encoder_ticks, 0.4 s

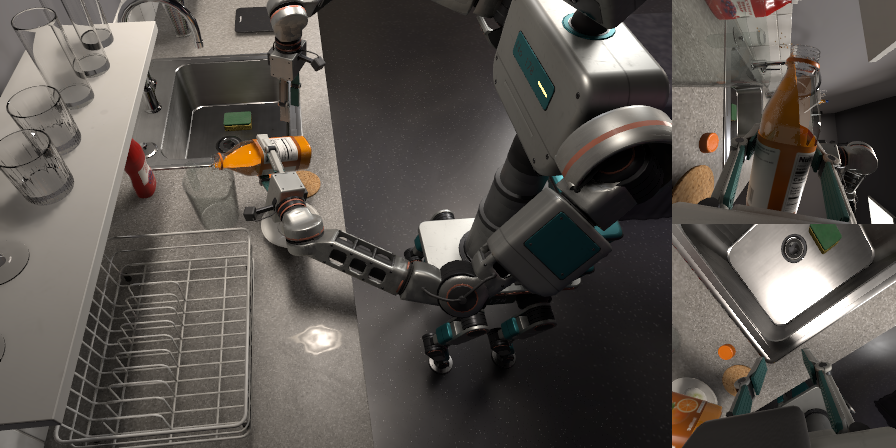R joints 104 28 -105 76 -108 99 -140, 647 -208 130, 5 1 -100, -40 -91 -3, 60. L joints 46 17 -36 70 -80 52 -12, 720 -2 161, 35 -94 0, -25 -9 96, 71. Torso joints 337. Camera 620 825 960, -6 -60 -80, -100 9 0
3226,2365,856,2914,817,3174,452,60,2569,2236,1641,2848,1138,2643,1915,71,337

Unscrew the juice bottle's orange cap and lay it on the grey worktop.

3227,2366,856,2916,816,3174,453,60,2573,2240,1638,2853,1141,2645,1956,68,337
